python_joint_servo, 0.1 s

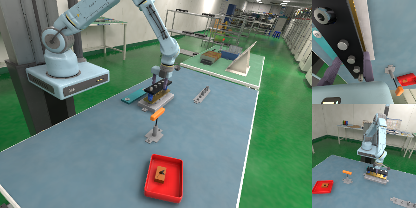R joints -33 44 -10 98 -1 45 95, 545 240 110, 0 0 -100, 100 1 0, 56. Torso joints 574. Base. Camera 901 -495 486, -40 76 -52, 84 53 13
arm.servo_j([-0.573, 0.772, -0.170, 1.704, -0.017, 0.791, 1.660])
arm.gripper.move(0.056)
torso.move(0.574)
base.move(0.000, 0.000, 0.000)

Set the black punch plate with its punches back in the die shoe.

arm.servo_j([-0.565, 0.779, -0.162, 1.703, -0.008, 0.783, 1.654])
arm.gripper.move(0.046)
